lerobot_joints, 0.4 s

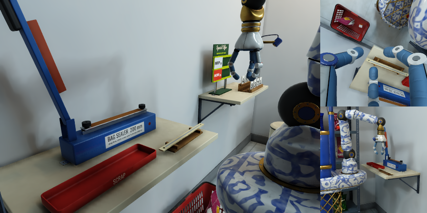R joints -6 -15 -43 117 -10 74 -121, 268 -213 1078, 0 0 -100, 4 100 0, 41, tips 0 -29 146, 25 14 146, -25 14 146. Torso joints 491. Base. Camera 25 561 1194, 61 -74 -29, -77 -64 -1
{"j1.pos": -5.9, "j2.pos": -14.8, "j3.pos": -43.1, "j4.pos": 117.1, "j5.pos": -10.5, "j6.pos": 74.0, "j7.pos": -121.1, "grip.pos": 29, "thumb_x.pos": 0.0, "thumb_y.pos": -28.9, "thumb_z.pos": 146.4, "index_x.pos": 24.9, "index_y.pos": 14.0, "index_z.pos": 146.3, "middle_x.pos": -24.8, "middle_y.pos": 14.0, "middle_z.pos": 146.3, "t1.pos": 491.3, "forward.pos": 0.0, "left.pos": 0.0, "turn_left.pos": 0.0}

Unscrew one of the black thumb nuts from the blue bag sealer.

{"j1.pos": -5.8, "j2.pos": -15.0, "j3.pos": -43.1, "j4.pos": 117.2, "j5.pos": -10.6, "j6.pos": 74.1, "j7.pos": -121.1, "grip.pos": 29, "thumb_x.pos": 0.0, "thumb_y.pos": -28.9, "thumb_z.pos": 146.5, "index_x.pos": 25.3, "index_y.pos": 14.1, "index_z.pos": 146.4, "middle_x.pos": -25.3, "middle_y.pos": 14.1, "middle_z.pos": 146.4, "t1.pos": 491.3, "forward.pos": 26.9, "left.pos": 3.3, "turn_left.pos": 0.0}
